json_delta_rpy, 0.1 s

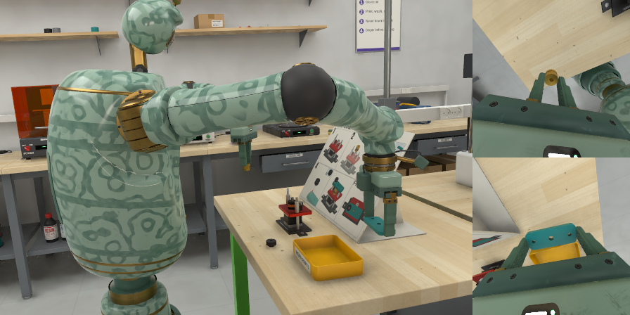R 536 -311 941, 0 0 -100, -21 -98 0, 91. L 401 220 999, 0 0 -100, -68 -74 0, 25. Base. Camera 21 -1025 1262, 26 95 -19, 96 -28 -6

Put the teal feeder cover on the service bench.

{"right": {"position": {"x": 0.5, "y": -1.5, "z": -19.2}, "rotation": {"roll": -0.1, "pitch": -0.1, "yaw": -0.2}, "grip": 0.74}, "left": {"grip": 0.01}}
